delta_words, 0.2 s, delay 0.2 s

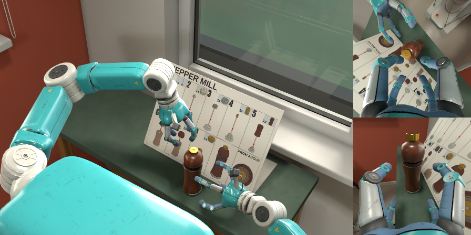R 102 1026 866, -66 26 70, 64 68 35, 108, tips 0 -60 124, 61 0 123, 0 61 123, -61 0 123. L 17 896 936, 29 96 -3, -56 14 -82, 50, tips 0 32 123, 31 0 123, 0 -31 123, -32 0 123. Camera 1121, 0 66 75, 100 0 0

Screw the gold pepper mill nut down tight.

R right 39 up 31 near 41 tipnear 9 cw 1 tipright 8 open 1t500500500i500500500m500500500r500500500 L left 27 up 22 away 11 tipnear 2 tipright 16 close 1t500499500i500500500m500500500r500500500
